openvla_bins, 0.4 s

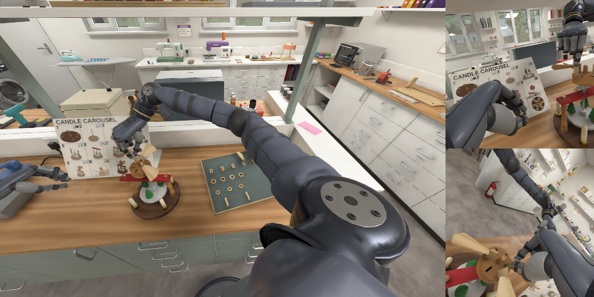R -319 19 533, -18 79 59, -64 36 -68, 0, tips 16 41 124, 17 55 126, 7 45 63, -10 43 56, -22 42 51. L -534 113 505, 53 33 78, 0 92 -39, 5, tips 15 -37 125, 21 -57 126, 4 -57 126, -12 -57 122, -28 -60 109. Base. Head -41 43. Camera 638, 0 -73 -68

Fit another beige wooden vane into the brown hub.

128 132 132 130 124 127 2 128 128 128 128 128 128 128 128 128 128 128 128 128 128 128 128 128 128 128 128 128 14 128 128 128 128 128 128 128 128 128 128 128 128 128 128 128 128 128 128 128 128
